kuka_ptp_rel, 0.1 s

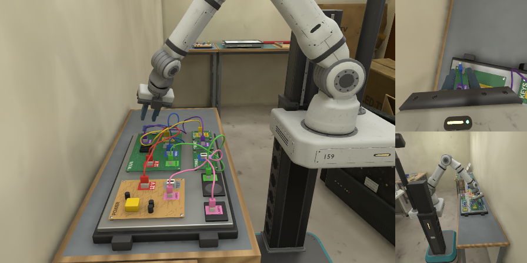R joints 96 34 110 -53 22 119, -64 -576 110, -34 -34 -88, -27 93 -25, 28. Torso joints 551. Base. Camera 873 -448 468, -91 4 -41, 5 100 -1

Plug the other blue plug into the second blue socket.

PTP_REL {A1 -0.01, A2 0.53, A3 -0.16, A4 -1.04, A5 -0.40, A6 1.00}
